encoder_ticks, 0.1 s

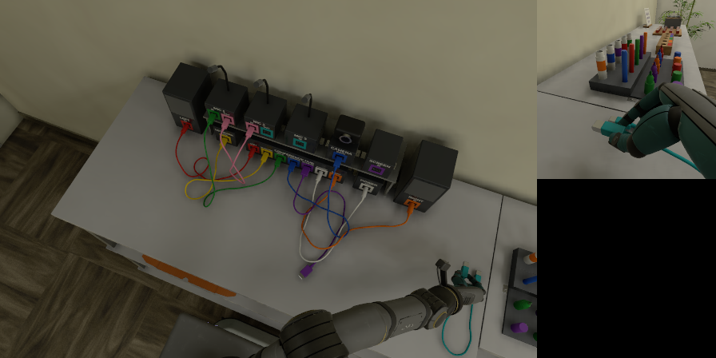R joints 37 37 -12 94 -25 -7 91, 504 -427 54, 71 -1 -70, -2 -100 0, 3, tips 14 28 104, 13 49 105, 5 38 54. Torso joints 495. Base. Camera 162 -66 1000, 39 17 -91, 38 -93 -1
2464,2472,1906,3121,1762,1964,3085,3,14,28,104,13,49,105,5,38,54,495,0,0,2048

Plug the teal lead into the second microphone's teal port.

2580,2344,2026,3193,1696,2018,3075,0,14,42,99,16,34,100,5,38,53,495,0,0,2048
